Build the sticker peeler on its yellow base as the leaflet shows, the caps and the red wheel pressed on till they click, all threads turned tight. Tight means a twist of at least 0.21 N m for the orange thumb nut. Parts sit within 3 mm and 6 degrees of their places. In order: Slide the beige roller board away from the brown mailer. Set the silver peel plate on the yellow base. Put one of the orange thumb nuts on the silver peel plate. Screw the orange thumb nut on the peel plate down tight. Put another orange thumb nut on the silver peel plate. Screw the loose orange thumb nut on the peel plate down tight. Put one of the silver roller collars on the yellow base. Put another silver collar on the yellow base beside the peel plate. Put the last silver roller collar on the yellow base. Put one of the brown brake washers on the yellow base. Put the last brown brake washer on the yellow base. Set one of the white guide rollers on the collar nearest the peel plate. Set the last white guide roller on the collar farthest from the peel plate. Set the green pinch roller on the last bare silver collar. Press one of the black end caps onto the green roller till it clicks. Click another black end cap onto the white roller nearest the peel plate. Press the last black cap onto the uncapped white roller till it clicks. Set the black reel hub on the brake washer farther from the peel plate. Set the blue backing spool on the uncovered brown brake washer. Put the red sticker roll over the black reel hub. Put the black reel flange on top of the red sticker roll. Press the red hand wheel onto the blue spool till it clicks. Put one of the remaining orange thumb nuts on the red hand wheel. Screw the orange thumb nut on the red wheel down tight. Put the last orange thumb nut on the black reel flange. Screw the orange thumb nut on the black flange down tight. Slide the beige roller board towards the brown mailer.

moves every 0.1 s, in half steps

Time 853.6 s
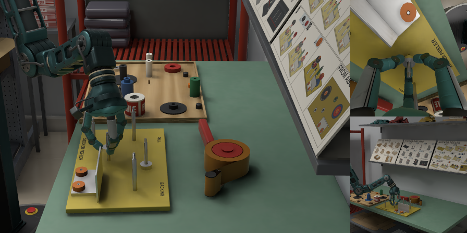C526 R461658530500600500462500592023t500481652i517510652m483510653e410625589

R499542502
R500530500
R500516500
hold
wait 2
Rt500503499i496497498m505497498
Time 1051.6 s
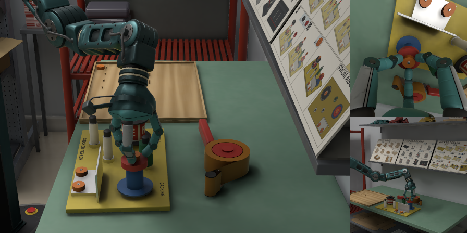C526 R479645499500600500509500600031t500478651i521512652m478513652e435595562

R499500502500422500500t500502500
R500500500500420500500
R500500500500426500500
R500500500500452500500
hold
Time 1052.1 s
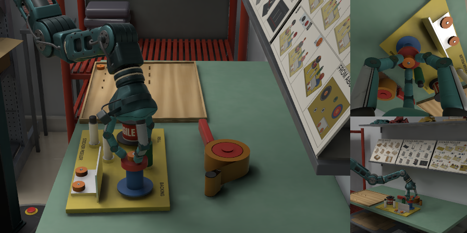C526 R479645499499600500454500589030t500479651i521512652m478513652e429601563

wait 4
R499502502t500502499
hold
hold
hold
Rt500497502i497498501m504498500
Rt500496502
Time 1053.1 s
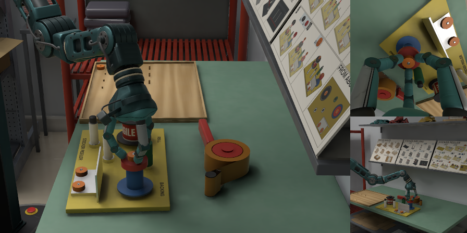C526 R479645499500600500455500589029t500478652i520511652m480512652e429601563

Ri497498500m504498500
Ri495497500m504498500
Rm504498500
Ri500500499m504497500
Rt500513495i485491491m515491492
Rt500525487i470483478m529483478
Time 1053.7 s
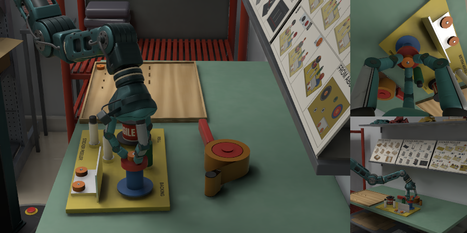C526 R479645499500600500455500589023t500478652i517510652m484509653e429602563

Rt500532480i461477466m538478465
Rm537479467
R500498497498508499500
R500498497500524500500
R500498497500536500500t500529482
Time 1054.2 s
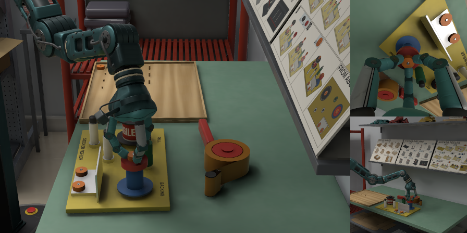C526 R479645499500600500460500592020t500480651i515509651m485509651e429601563

R500498497500540500500
R500498497498532499500
R498496496498520499500t500531481m535480470
hold
Rm533481471
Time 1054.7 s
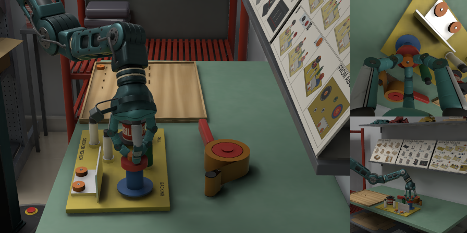C526 R479645500500600500479500598020t500478651i516509651m487507651e431600564

hold
Rt500517492i478487487m519489488
Rt500501500i499500500m501500500
Rt500499500i501500500m499500500
Rt500499500i501501500
R497500495t500498499i501501499m500500498
Rt500498500i502501500m500500499
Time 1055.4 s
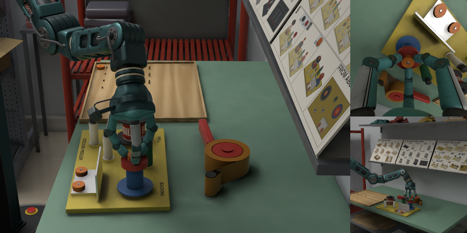C526 R479645499500600500481500598028t500475651i518510652m482510652e431600563

Ri502501500m501499499
Rt500501500m502499499
R500486500t500502500
R502458501m503498498
R518448522500496500500
R543464558502488501500i502501500m497502500
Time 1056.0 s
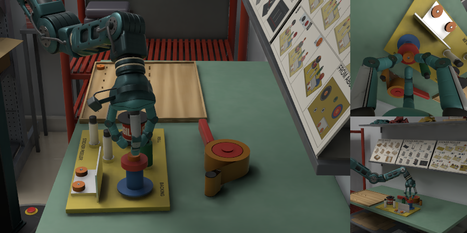C526 R479640499501600500481500598027t500476651i520511652m484509651e432599563

R562484589502484501500t500498500i503502500m494503501
R566492600500482500500t500498501m494503502
R561496603500482500500t500498501
R555498604500482500500m498501501
R551498606502482501500
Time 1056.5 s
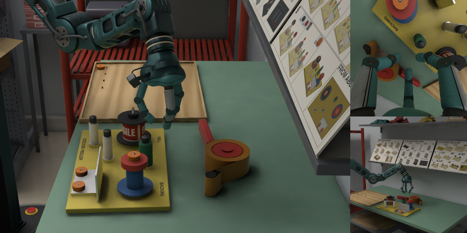C526 R496636524500600499466501594035t500474652i523513652m478513652e439603576

R547498607502482501500
R543498609500482500500
R537500613500482500500
R532500613503482500500
R526500614503482500500
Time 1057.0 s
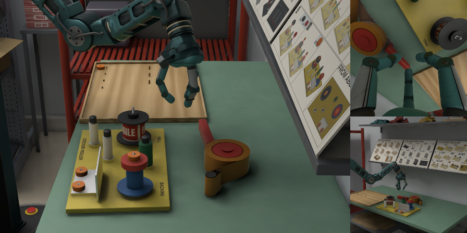C526 R506635553500600500451500587035t500474652i523513652m478513652e442607590

R521500614500482500500
R517500616500480500500
R511502617502480501500
R505502617502480501500
R498502617500480500500
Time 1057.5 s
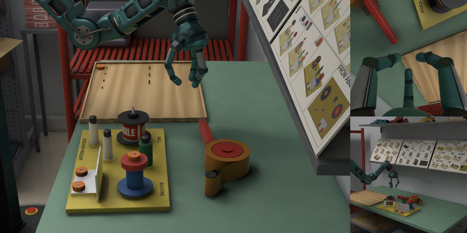C526 R510636580500600500438500578035t500474652i523513652m478513652e442610604

R492504617500480500500
R488504616503480500500
R481504616503480500500
R475504614502480501500
R471506613500480500500
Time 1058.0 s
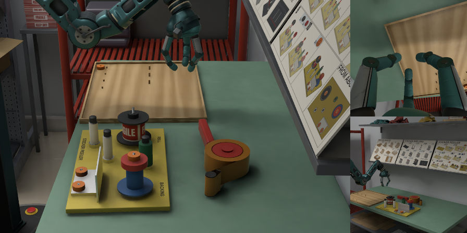C526 R507637610501600500425500566035t500474652i523513652m478513652e437614618

R465506610500480500500
R458506610502480501500
R452506607502478501500
R449508605502478501500
R442510600502478501500
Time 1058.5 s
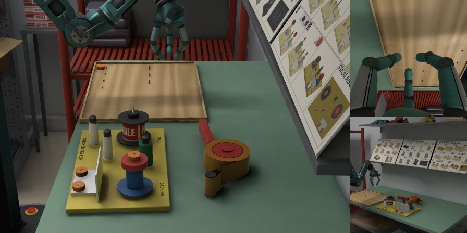C526 R496638641500600500413500549035t500474652i523513652m478513652e429618629

R436510598502478501500
R430512593500478500500
R425512589500478500500
R419514584502476501500
R416516581502476501500
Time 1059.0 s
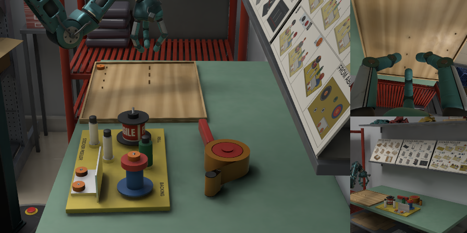C526 R480641663501600500406501533035t500474652i523513652m478513652e418622637

R413520576502476501500
R408522569500476500500
R404524561502476501500
R401528556502476501500
R401538549500478503500
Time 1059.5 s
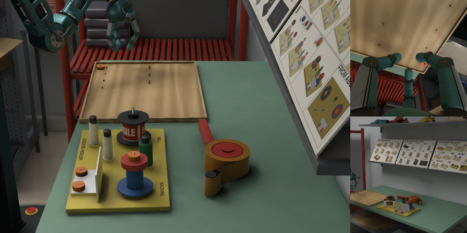C526 R454647682501600500401501510035t500474652i523513652m478513652e404626638

R405548541499478502500
R422554530502482501500
R448554517502488501500
R474542507502494501500
R490522502
